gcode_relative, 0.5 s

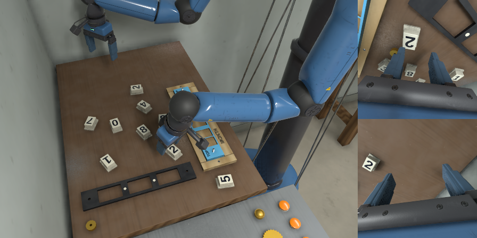R 535 -384 127, 2 0 -100, 60 -80 1, 94. L 458 70 62, 11 -27 -96, 93 37 0, 48. Base. Camera 640 577 782, -26 -61 -75, -92 40 0

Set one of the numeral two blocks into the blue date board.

T2 G91 G1 X-20.4 Y2.1 Z-30.5 A0.0 B0.0 C-1.0 S48.0
